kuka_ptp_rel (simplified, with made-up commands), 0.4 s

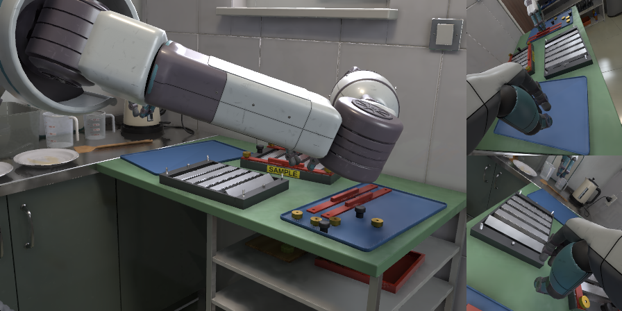R joints 90 46 -64 87 106 -73 -60, 744 -171 101, -1 7 -100, -5 100 7, 34, tips 21 31 153, 30 85 155, 6 85 155. L joints 87 80 -62 105 112 -63 -49, 625 421 165, 0 0 -100, -42 91 -1, 7, tips 21 -45 153, 30 -72 154, 6 -72 154. Torso joints 434. Base. Camera -315 -945 477, 69 67 -27, 71 -71 2

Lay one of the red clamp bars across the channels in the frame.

R: PTP_REL {A1 2.04, A2 -0.90, A3 -0.36, A4 -11.29, A5 0.24, A6 -3.66, A7 -6.73}
R: GRIP(33.3)
L: PTP_REL {A1 1.85, A2 0.15, A3 -2.14, A4 -0.02, A5 0.34, A6 0.35, A7 -0.18}
L: GRIP(6.2)
